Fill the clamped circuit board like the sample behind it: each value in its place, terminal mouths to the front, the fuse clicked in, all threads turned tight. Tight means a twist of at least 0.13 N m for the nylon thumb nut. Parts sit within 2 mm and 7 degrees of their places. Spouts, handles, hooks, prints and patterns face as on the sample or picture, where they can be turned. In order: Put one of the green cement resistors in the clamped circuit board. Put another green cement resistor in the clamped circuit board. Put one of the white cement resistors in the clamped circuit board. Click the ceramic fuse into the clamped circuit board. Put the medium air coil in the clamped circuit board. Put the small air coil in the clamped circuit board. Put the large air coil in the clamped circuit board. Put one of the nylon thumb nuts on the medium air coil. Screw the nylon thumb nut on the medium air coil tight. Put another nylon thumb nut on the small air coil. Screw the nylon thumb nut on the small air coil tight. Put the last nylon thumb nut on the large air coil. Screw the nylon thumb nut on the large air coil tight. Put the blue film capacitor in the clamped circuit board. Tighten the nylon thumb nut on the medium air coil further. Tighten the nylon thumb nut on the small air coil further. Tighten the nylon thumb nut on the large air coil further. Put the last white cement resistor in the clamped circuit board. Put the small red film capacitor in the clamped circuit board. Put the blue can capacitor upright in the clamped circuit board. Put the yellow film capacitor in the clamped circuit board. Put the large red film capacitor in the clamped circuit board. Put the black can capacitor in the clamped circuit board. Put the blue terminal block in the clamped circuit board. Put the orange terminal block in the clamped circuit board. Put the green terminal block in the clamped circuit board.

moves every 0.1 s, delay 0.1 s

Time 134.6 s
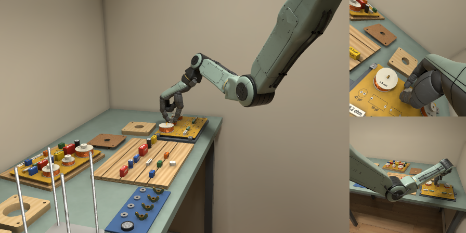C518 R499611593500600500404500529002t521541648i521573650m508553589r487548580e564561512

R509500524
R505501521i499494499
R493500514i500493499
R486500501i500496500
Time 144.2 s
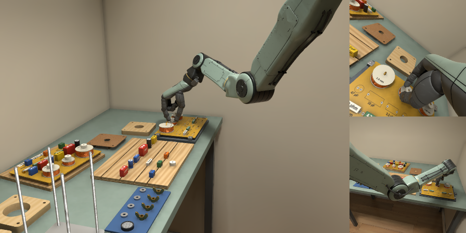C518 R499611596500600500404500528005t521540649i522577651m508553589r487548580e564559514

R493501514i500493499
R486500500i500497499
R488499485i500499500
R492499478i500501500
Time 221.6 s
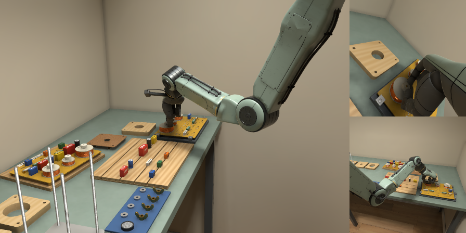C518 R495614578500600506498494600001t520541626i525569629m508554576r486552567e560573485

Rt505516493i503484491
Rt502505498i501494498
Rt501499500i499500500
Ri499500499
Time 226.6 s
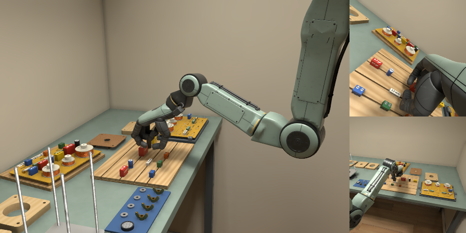C518 R480611509492600503406491533005t522539629i524574630m508552590r487548580e585581459

R501519499
R501518500
R500516500
R500513500
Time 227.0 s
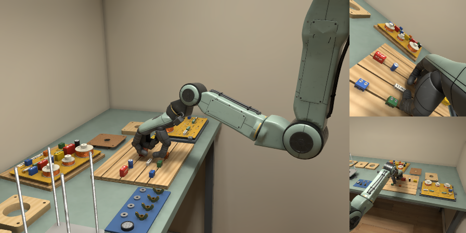C518 R480619509492600503406492533005t522539629i524574630m508552590r487548580e587581457

R500509500
hold
hold
Rt500501500i500499500
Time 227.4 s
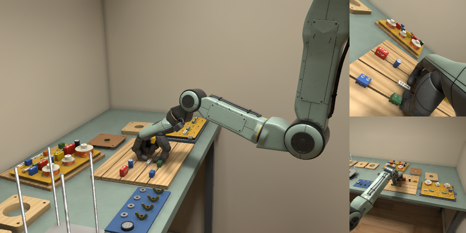C518 R480622509492600503406491533005t522539628i524574630m508552590r487548580e587581457

Rt500505500i500495500
hold
Ri501495500
Rt500503500i501495500
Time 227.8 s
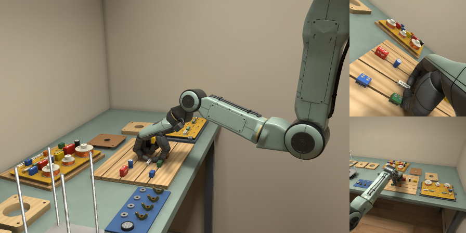C518 R480622509492600503406491533000t522543628i524570631m508552590r487548580e587581457

Rt500499499i500499499m500500499r500500499
Rt500501498i500498498m500500497r500500496
Rm500499496
Rt501504499i501497499m500500496r500500496
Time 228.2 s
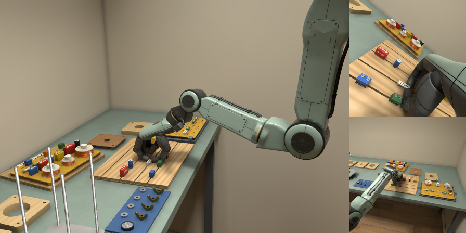C518 R480622509492600503406491533000t522543628i525568630m508552587r487548577e587581457

Rm500500496r500500497
Rm500500496r500500497
Ri500497499m500500496r500500497
Rm500500496r500501497
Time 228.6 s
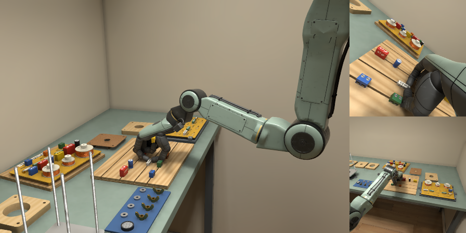C518 R480622509492600503406491533000t523543628i525568630m508552582r487549573e587581457

Rr500501497
Rt500503499m500501498
Rm500501498r500501498
hold
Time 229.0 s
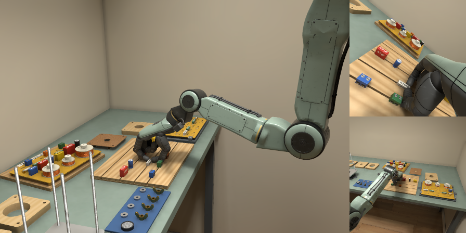C518 R480622509492600503406491533000t522543628i524568630m508553579r487550570e587581457

R500499500
R500493500
R500484500
R501472502500500501500
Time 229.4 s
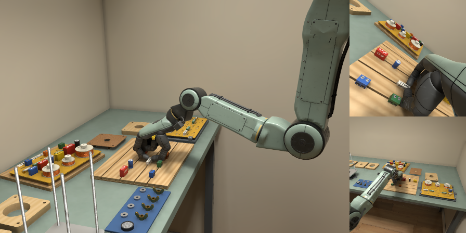C518 R480620509492600503406491533000t522543628i524568630m508553578r487550569e587581457

R503466506
R509472520
R516482535
R519491543500500500500
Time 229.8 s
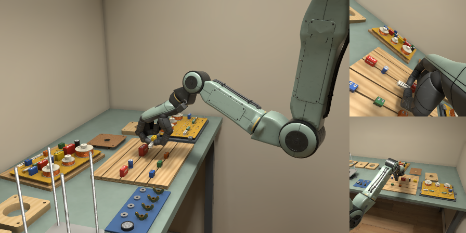C518 R483608515491600503406490533000t522543628i524568630m508553578r487550569e584581459

R520497546
R521500546
R521500545501501500500
R520500545
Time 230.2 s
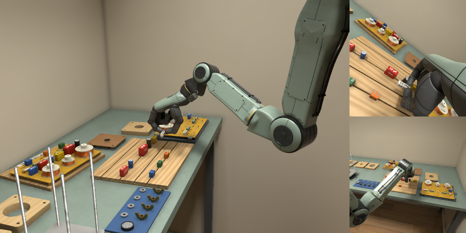C518 R493606538490599503406490533000t522543628i524568630m508553578r487550569e580580467

R520500545
R520500546
R521500546501501500500
R521500545
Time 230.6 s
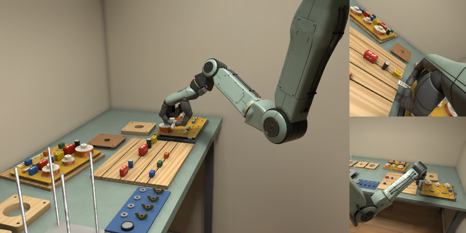C518 R502606559490599503406489534000t522543628i524568630m508553578r487550569e577578479

R520500545
R520499545500501500500
R520500545
R520501545
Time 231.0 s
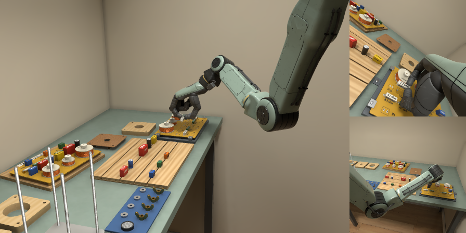C518 R511606579489599503407489535000t522543628i524568630m508553578r487550569e576573493

R520504544
R516514534
R510524522501501501500
R505525511
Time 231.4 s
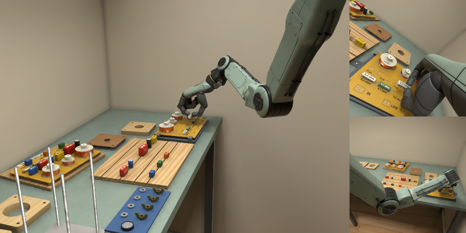C518 R518611593489599503407489535000t522543628i524568630m508553578r487550569e576569503

R501519502
R500510499
hold
hold
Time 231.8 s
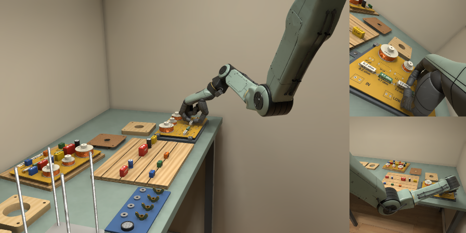C518 R519618595488599504407488535000t522543628i524568630m508553578r487550569e577568504

hold
R499501500500501500500
R499502500499502499500
R500504499499502499500
R500504499
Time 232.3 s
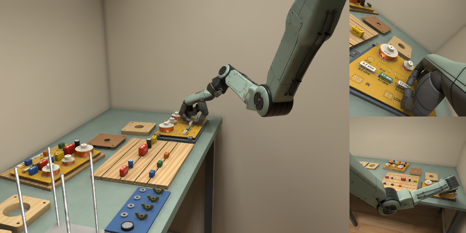C518 R519618595489599503408489537000t522543628i524568630m508553578r487550569e576569504

R500503500
R500501500
hold
hold
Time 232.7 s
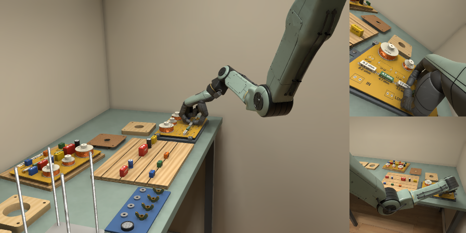C518 R519620595489599503408489538000t522543628i524568630m508553578r487550569e576569503

R500501500
R500502500
hold
hold
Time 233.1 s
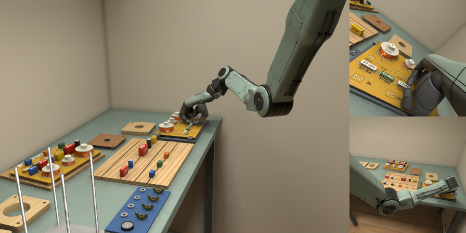C518 R519620595489599503408489538000t522543628i524568630m508553578r487550569e576569503

Rt501502500
Rt500501500i500499500
Rt500499500i500501500
hold
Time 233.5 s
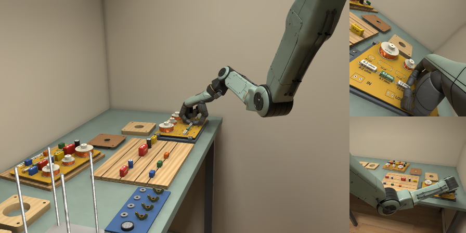C518 R519620595489599503408489538000t522543628i524568631m508553578r487550569e576569503

Rt500499500i500501500
Rt500498500i500501500
Rt500496500i499503500
Rt500496500
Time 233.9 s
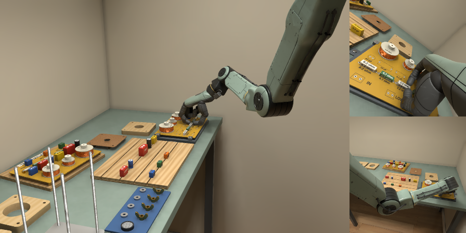C518 R519620595489599503408489538000t522542628i524570631m508553578r487550569e576569503

Rt500496500
hold
hold
hold
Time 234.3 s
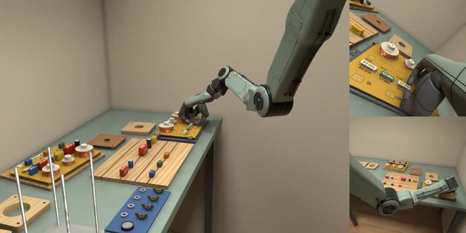C518 R519620595489599503408489538005t522538628i524573631m508553578r487550569e576569503

R500494500
R500487500t500500501
R500481500t500501501i500501500m500499504r500499504
R500477500t500502501m500500507r500499506
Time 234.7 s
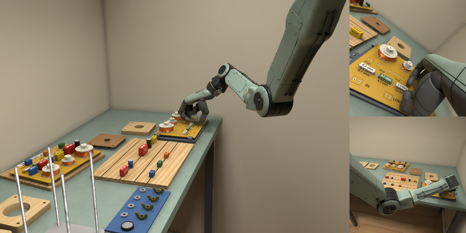C518 R519615595489599504408489538006t522538628i524573631m508553579r487550570e576569504

R500476500m500499508r500499507
R500479500m499500507r500499506
R499488500
R499496500
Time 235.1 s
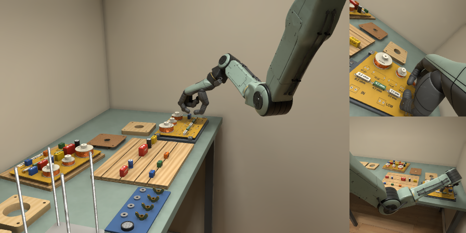C518 R519607595490599504408489538004t522539629i524574631m508552588r487548578e576568504

Rm500501502r500500501
Rr500500501
hold
Rt500496505i498505507
Rt500482516i496521517
Rt501466520i496539518
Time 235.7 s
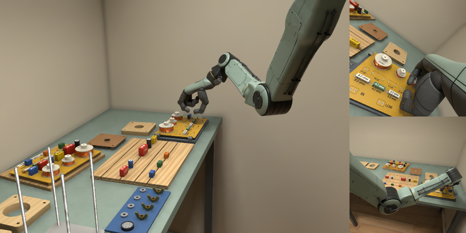C518 R519607595489599503408489538006t522538630i523575633m508553590r487548580e576568505

Rt499458513i498539509
Rt498468503i500528499
Rt497483498
Rt498492498
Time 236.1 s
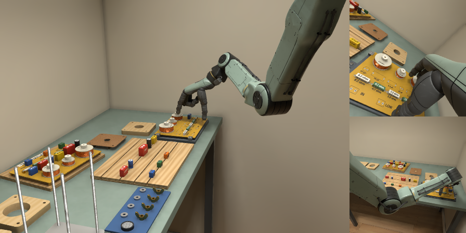C518 R518607595489599503408489538076t521492649i519622649m508553590r487548580e576568505

Ri500501500
hold
R500498499t500507501i500491502
R498493496t500510501i500488502
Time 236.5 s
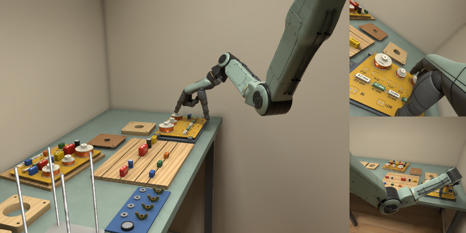C518 R518607595489599503408489538083t519487647i519625648m508553590r487548580e576568505

R494491489500500499500t500512501i500490501
R489493480t500510500i500492500
R485496471499500499500t500510500i500492500
R481498465t500510500i500490500
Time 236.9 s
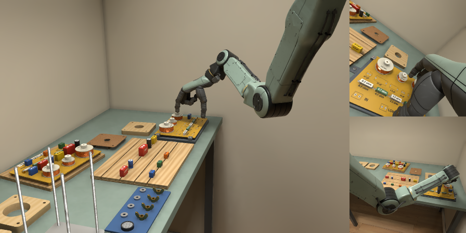C518 R516604590490599503408490538062t520500649i520612650m508553590r487548580e575570501

R479500461500499499500t500511500i500490500
R479500460500499499500t500511500i500489500
R479500460499500499500t500510500i500489500
R479500460499500499500t500509500i500489500
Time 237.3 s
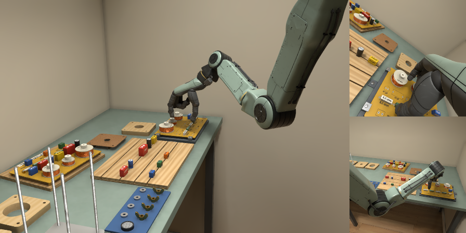C518 R506603571492600503408491537040t520515649i520597650m508553590r487548580e574575487

R478500460499499499500t500509500i500489500
R478500460t500509500i501489500
R479500460499500499500t500510500i501489500
R479500460t500510500i500494500
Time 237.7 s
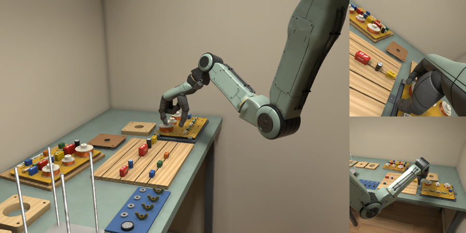C518 R498603556493600503407493537025t519525649i520585650m508553590r487548580e574577479

R479500460499499499500t500510500i500494500
R479501460t500507498i501490498m500500499r500500499
R478501460t500499500i500498500m500499500r500500501
R478500461499500499500t500501500i500500501r500500501
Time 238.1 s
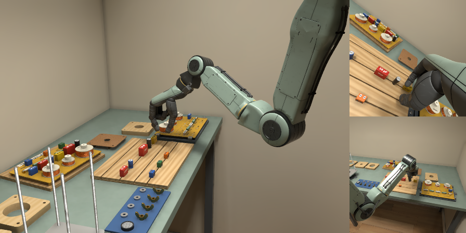C518 R488603537495600502407495537008t520536649i521575650m508553589r487548579e575579471

R479500461t501512497i502489497m500500499r500500499
R479500461t500499500i500501500m500501500r500500499
R479500460500499500500t500498501
R479500460500499499500m500500501r500500501
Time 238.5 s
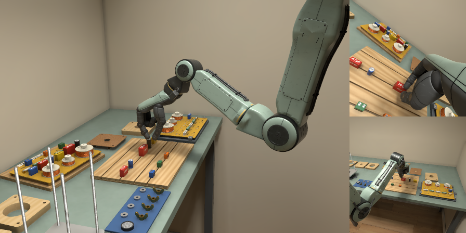C518 R478603518497600501407496537002t520540647i522571649m508553589r487548579e575580465

R479500460499499499500
R479499461
R480500462499500499500
R482501466
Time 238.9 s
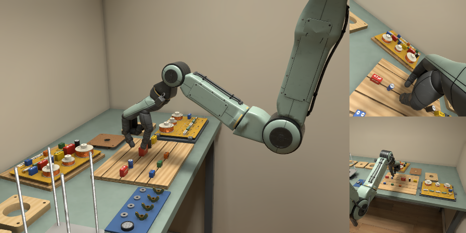C518 R470603502498600501407498536008t520537649i521575650m508553590r487548580e573580463

R485502473
R489504481499499499500
R494505489
R498503496
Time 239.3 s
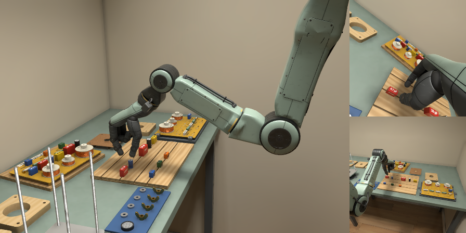C518 R463604489500600501407500536008t520537649i521575650m508553590r487548580e569579461

hold
hold
R499504497
R498509495500501500500
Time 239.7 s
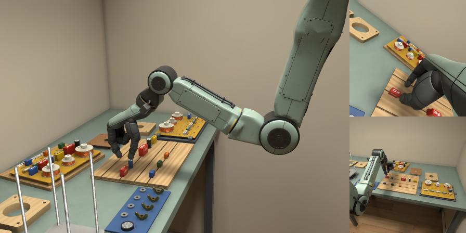C518 R462605488500600500407500536008t520537649i521575650m508553590r487548580e570579461

R498513494
R498516494
R499516496
R500514498
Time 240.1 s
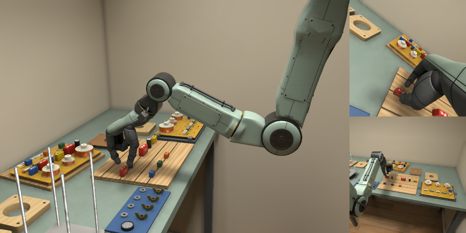C518 R461611486500600500407500536008t520537649i521575650m508553590r487548580e571580460

R500510500
R500506500
R500503500
hold
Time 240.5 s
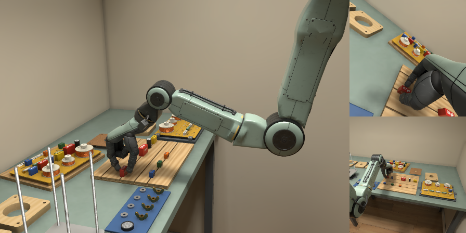C518 R461615486500600500407500536008t520537649i521575650m508553590r487548580e572580460

hold
Rt500503500i500498500
Rt500507500i501495500
Ri501494500
Rt500506500i501494500
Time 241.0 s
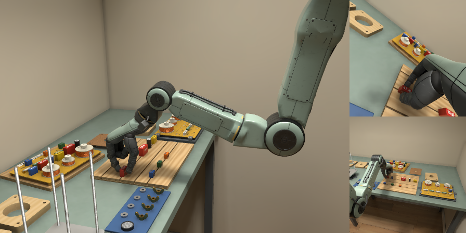C518 R461615485500600500407500536004t520539649i521574650m508553590r487548580e572580460

Rt500502499i500498499
Rt500506498i500494498m500500498r500500498
Rt501510496i501491496m500499496r500500496
Rt501511497i502490497
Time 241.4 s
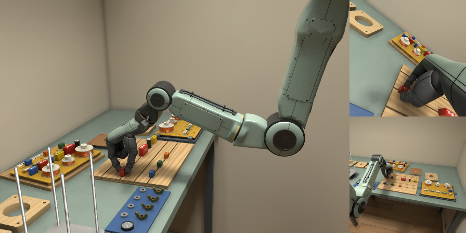C518 R461615485500600500407500536001t520542649i521571650m508553589r487548580e572580460

Rt501511497i502489497m500500496r500500496
Rm500500496r500500497
Rt501510497m500500496r500500497
Rm500500496r500501497
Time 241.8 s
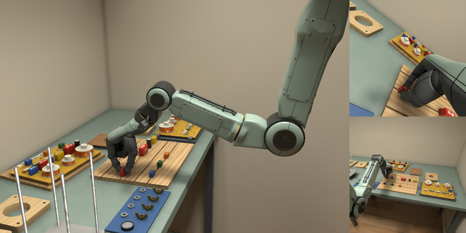C518 R461615485500600500407500536000t520543649i522571650m508552584r487548574e572580460

hold
Rm500500496r500501497
hold
R500498500m500500497r500501497
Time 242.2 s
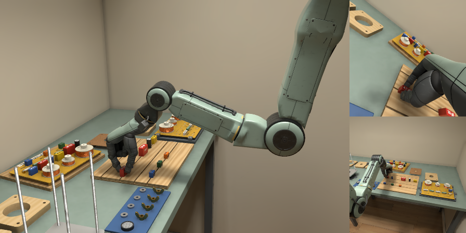C518 R461615485500600500407500536000t520543649i522571650m508552579r487550570e572580460

R500492500
R500483501m500501498r500501498
R501472503
R504465508500500501500
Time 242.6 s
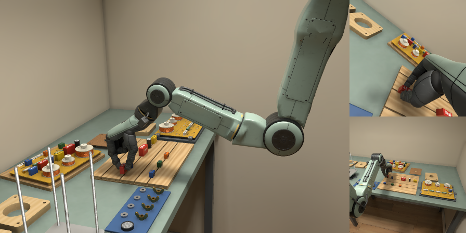C518 R461612486500600500407500536000t520543649i522571650m508553577r487551568e571580460

R510472523
R516484538
R520493545
R521498547
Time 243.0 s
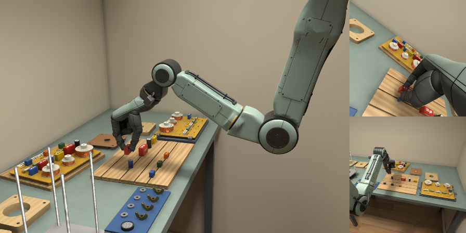C518 R466600495499600500407499536000t520543649i522571650m508553576r487551567e570579463

R521500547
R520500547
R520500547
R521501547
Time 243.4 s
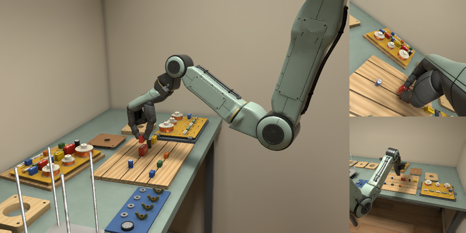C518 R476599519499600500407499536000t520543649i522571650m508553576r487551567e571579469

R521501547501501500500
R520500546
R520500546
R521500547
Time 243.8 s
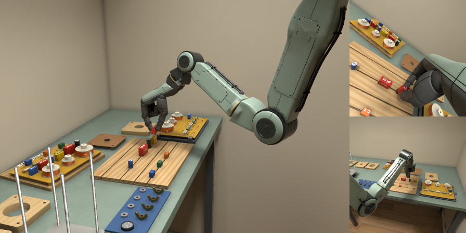C518 R484600537498600500407498537000t520543649i522571650m508553576r487551567e570578475

R521499547
R520499547
R521500547
R521500546
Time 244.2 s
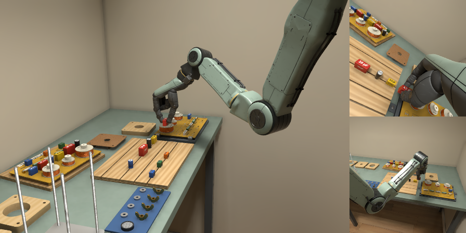C518 R494600561499600500407499537000t520543649i522571650m508553576r487551567e569574489

R520500546501500501500
R520500547
R521500546
R521500546
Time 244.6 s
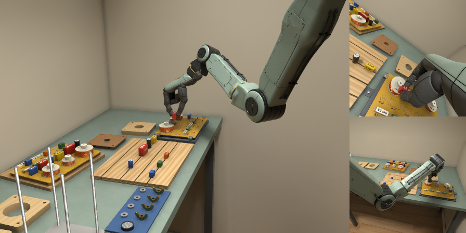C518 R502600580498600501407498536000t520543649i522571650m508553576r487551567e569569499

R521500547501501500500
R519503545
R515514535
R511524524
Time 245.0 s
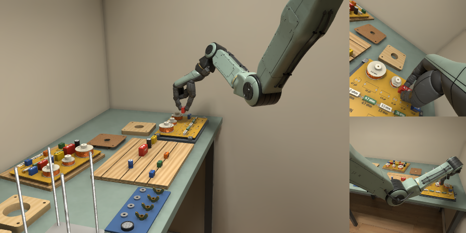C518 R511601600498600501407498537000t520543649i522571650m508553576r487551567e570561514

R506525512
R501519503
R499511499
hold
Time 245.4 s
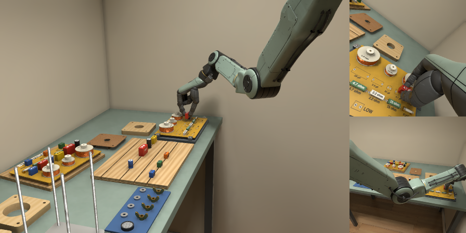C518 R514611607498600501407497537000t520543649i522571650m508553576r487551567e570558518

hold
hold
R500500499500501501500
R500501499
